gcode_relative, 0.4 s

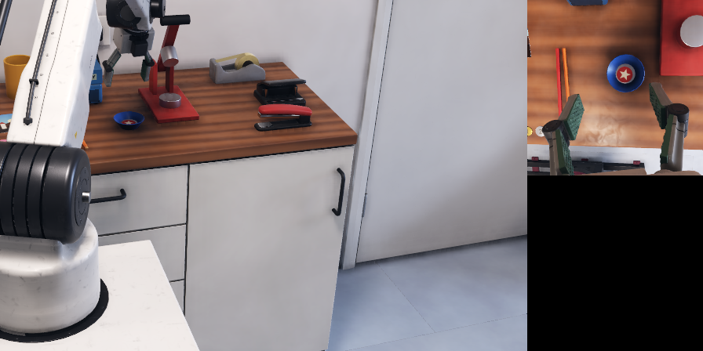R 869 -304 141, 34 6 -94, 18 -98 0, 80. Camera -1024 98 942, 82 -33 -48, -34 -94 7

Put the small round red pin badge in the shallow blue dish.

M2
